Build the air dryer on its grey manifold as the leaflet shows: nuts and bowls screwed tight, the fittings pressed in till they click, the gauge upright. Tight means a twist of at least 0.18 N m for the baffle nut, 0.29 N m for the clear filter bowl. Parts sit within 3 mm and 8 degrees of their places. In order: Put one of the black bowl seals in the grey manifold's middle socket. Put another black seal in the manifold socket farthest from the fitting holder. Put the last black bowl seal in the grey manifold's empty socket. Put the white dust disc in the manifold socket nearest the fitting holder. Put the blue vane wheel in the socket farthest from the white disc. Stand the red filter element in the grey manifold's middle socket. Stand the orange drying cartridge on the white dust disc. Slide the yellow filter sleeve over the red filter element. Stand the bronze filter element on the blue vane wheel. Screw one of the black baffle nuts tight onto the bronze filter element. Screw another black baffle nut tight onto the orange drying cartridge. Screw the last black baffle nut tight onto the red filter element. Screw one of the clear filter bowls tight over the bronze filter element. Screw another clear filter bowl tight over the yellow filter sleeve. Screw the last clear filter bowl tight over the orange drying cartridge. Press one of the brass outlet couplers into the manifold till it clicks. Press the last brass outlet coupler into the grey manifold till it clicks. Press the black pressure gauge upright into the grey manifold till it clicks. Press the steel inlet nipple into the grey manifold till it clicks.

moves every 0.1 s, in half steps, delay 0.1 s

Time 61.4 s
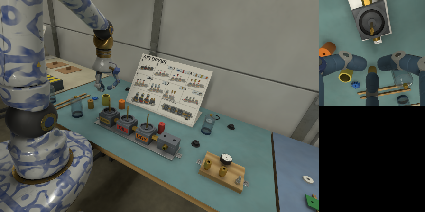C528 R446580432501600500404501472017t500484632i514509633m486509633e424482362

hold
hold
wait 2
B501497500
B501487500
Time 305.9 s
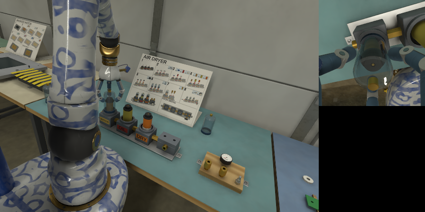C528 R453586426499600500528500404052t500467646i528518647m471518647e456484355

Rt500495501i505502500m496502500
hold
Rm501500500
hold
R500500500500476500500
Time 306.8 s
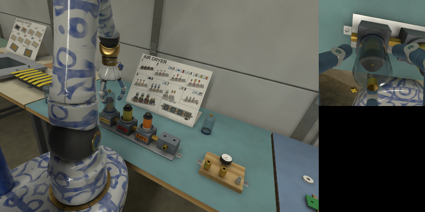C528 R453586426500600500574500432062t500461647i534520647m466520647e456484355

R501498498500392500500
R500498500500392500500
R500500500500394500500
R500500500500396500500
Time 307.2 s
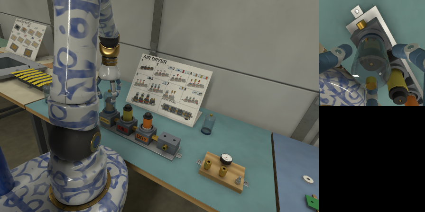C528 R453586426500600500600500509062t500461647i534520647m466520647e456484354

R502500501500394500500
R501500498500392500500
R501500498500394500500
R500500500500392500500
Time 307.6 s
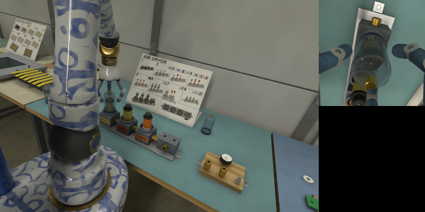C528 R453586426500600500562500579062t500461647i534520647m466520647e457484354

R502500501500392500500
R500500500500394500500
R500500500500394500500
R500500500500394500500
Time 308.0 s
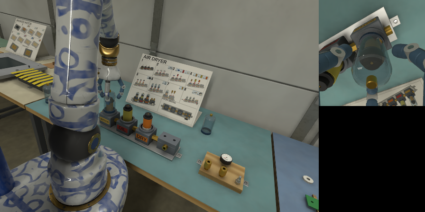C528 R453586426500600500484500599062t500461647i534520647m466520647e458484354

R500500500500394500500
R500500500500394500500
R500500500500394500500e512500501
R500500500500394500500
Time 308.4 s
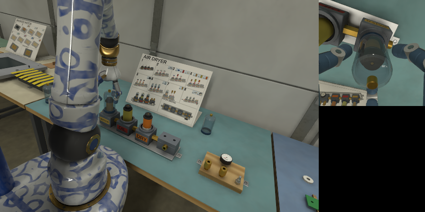C528 R453586426500600500417500556062t500461647i534520647m466520647e458484354

R502498501500394500500
R500498500500394500500
R500500500500394500500
R500500500500392500500
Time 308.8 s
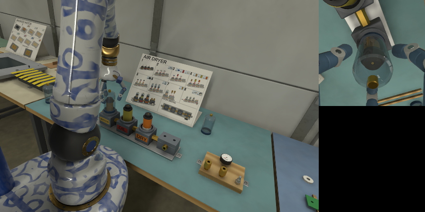C528 R453586426500600500403500477062t500461647i534520647m466520647e460484354

R500500500502392501500
R500500500502394501500
R501500498500394500500
R500500500500418500500
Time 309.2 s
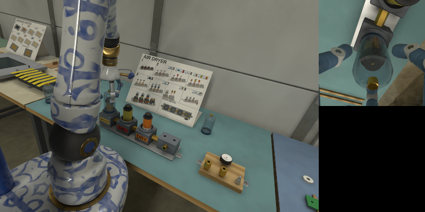C528 R453586426500600500451500413062t500461647i534520647m466520647e462484354

R500498500500460500500
hold
hold
hold
Rt500506500i496497500m505497500
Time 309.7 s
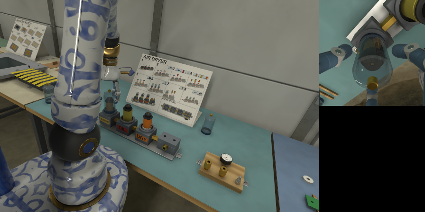C528 R453586426500600500477500403062t500461647i534520647m466520647e462484355

hold
Rt500506500i496497500m505497500
Rt500506500i496498500m505497500
Rt500506500i496498500m505497500
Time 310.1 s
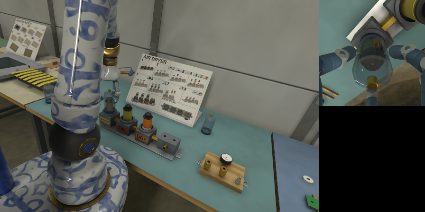C528 R453586426500600500476500403051t500467647i530517647m471517647e462484355

Rt500506500i496498500m501499500
Rt500501499i496498500
Rt500509497i491495497m510493496
Rt500516493i482490492m520488491
Rt500522491i476486488m527484487
R500500500500524500500
